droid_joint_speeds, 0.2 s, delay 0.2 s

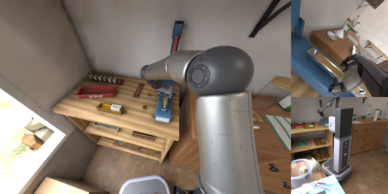R joints 143 0 16 89 -47 -79 149, 513 -179 878, 18 -10 -98, -36 -93 3, 23, tips 13 14 91, 14 64 91, 5 37 59, -8 34 52. Torso joints 608. Base. Head -7 46. Camera 131 -11 1282, 69 -8 -72, -12 -99 0

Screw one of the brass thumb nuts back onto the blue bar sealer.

[0.04, 0.00, 0.01, -0.01, 0.02, -0.04, -0.03, 0.69, 0.002, -0.007, -0.002, -0.002, 0.012, 0.000, 0.000, 0.000, 0.000, 0.000, 0.000, 0.000, 0.000, 0.000, 0.000, 0.00, 0.00, 0.00]
